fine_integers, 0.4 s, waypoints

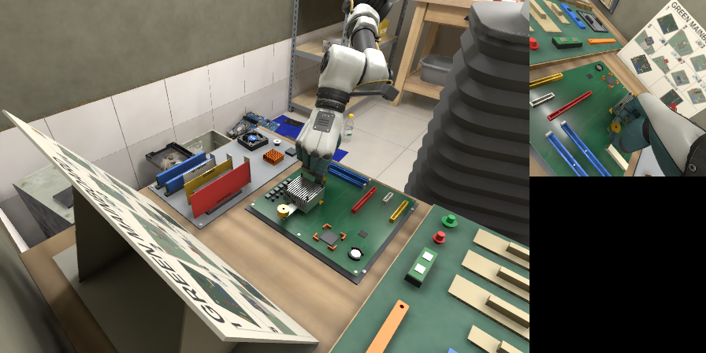R 325 -382 29, -1 1 -100, 100 -4 -1, 6, tips 15 32 124, 15 63 125, 6 44 64, -10 42 56, -22 41 51. Base. Camera 848 -298 441, -72 -29 -62, -38 92 1
32459,-38229,2861,-22585,-21660,-14,649,1497,3229,12381,1513,6337,12536,614,4419,6375,-975,4192,5644,-2171,4103,5144,0,0,0

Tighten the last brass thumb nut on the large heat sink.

32432,-38333,2874,-29851,-9576,90,0,1597,4495,11976,1718,4885,12062,610,4470,6322,-1076,4272,5579,-2155,4158,5093,-3,7,-1
